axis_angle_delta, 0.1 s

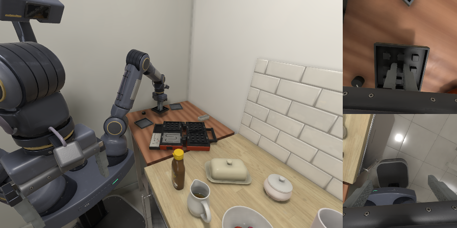R 423 -140 300, 0 0 -100, 0 -100 0, 110. L 20 610 59, 0 0 -100, 99 -14 0, 11. Base. Camera 677 -188 568, -50 72 -48, 82 57 0

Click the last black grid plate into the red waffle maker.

right position: 0.0 0.0 0.0; rotation: 0.82 -0.55 0.15 0.1
left position: 4.0 -3.6 1.3; rotation: -0.05 -0.04 -1.00 7.7; gripper: 0.0
base: 0.0 0.0 0.0
